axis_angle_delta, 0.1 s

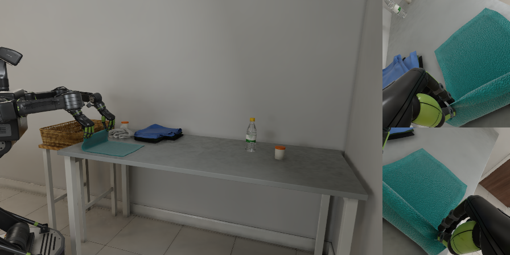R 427 53 897, -4 14 -99, 84 -54 -11, 0, tips 16 38 124, 21 53 126, 6 51 124, -12 47 122, -27 49 110. L 556 199 898, -5 13 -99, -80 59 12, 1, tips 15 -34 125, 21 -51 126, 2 -49 125, -12 -47 122, -27 -49 109. Base. Camera 391 -1703 1314, 37 91 -21, 93 -37 2

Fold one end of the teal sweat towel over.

right position: 1.7 -1.4 -1.0; rotation: 0.32 0.90 -0.29 1.7; thumb: 0.5 3.9 -2.3; index: -0.2 -2.5 -1.2; middle: -0.1 -0.9 -0.5; ring: 0.0 0.0 0.0; little: 0.0 0.0 0.0
left position: 1.6 -1.3 -0.9; rotation: 0.58 0.76 0.31 1.6; gripper: 0.0; thumb: 0.6 -4.5 -2.5; index: -0.2 2.3 -1.2; middle: 0.3 1.2 -0.6; ring: 0.0 0.0 0.0; little: 0.0 0.0 0.0
base: 0.0 0.0 0.0
